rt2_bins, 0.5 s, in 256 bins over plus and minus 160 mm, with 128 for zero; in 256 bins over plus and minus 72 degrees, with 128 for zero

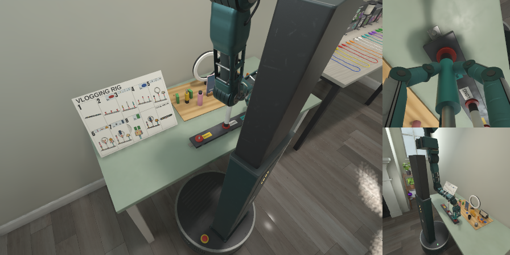R 99 -365 83, 0 3 -100, -33 94 3, 22, tips 0 -18 152, 17 10 152, -17 10 152. Base. Camera -230 463 846, 46 -47 -76, -72 -70 0

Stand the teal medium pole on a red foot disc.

0 128 127 128 127 128 120 188 128 119 128 134 132 129 120 133 129 128 128 128
